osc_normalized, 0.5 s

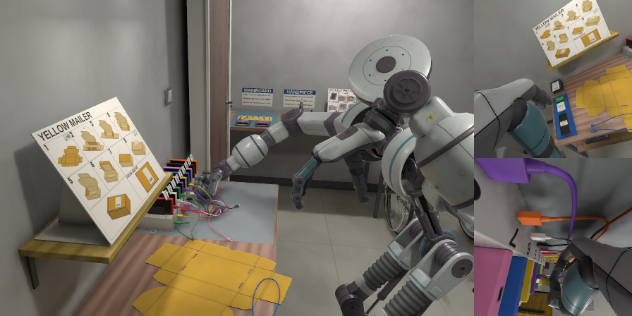R 764 -441 104, 60 65 47, -5 62 -78, 0, tips 24 49 134, 29 64 136, 9 56 79. L 458 449 479, 0 0 -100, -100 0 0, 119, tips 21 14 152, 30 -130 154, 6 -130 154. Base. Camera 730 1137 825, -9 -93 -35, -100 9 2

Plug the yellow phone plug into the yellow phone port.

[0.052, -0.020, -0.001, 0.030, 0.007, 0.006, 1.00, 0.000, 0.000, 0.000, 0.000, 0.000, 0.000, 0.000, 0.000, 0.000, 0.000, 0.000, 0.000, 0.000, 0.000, 0.000, -1.00, 0.000, 0.000, 0.000, 0.000, 0.000, 0.000, 0.000, 0.000, 0.000, 0.000, 0.000, 0.000]
